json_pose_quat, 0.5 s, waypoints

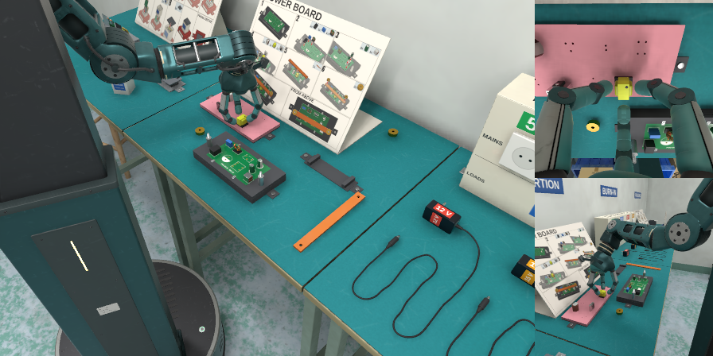R 140 -431 45, 0 0 -100, -100 10 0, 33, tips 0 -25 153, 21 12 153, -21 12 153. Base. Camera -781 -198 754, 67 -22 -71, -33 -94 -2
{"arm": {"position": [0.140, -0.431, 0.045], "rotation": [0.000, 0.672, -0.741, 0.000], "gripper": 0.033, "thumb": [0.000, -0.025, 0.153], "index": [0.021, 0.012, 0.153], "middle": [-0.021, 0.012, 0.153]}, "base": [0.000, 0.000, 0.000]}

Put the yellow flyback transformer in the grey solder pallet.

{"arm": {"position": [0.140, -0.431, 0.035], "rotation": [0.001, 0.672, -0.741, 0.001], "gripper": 0.034, "index": [0.022, 0.012, 0.153], "middle": [-0.022, 0.012, 0.153]}}
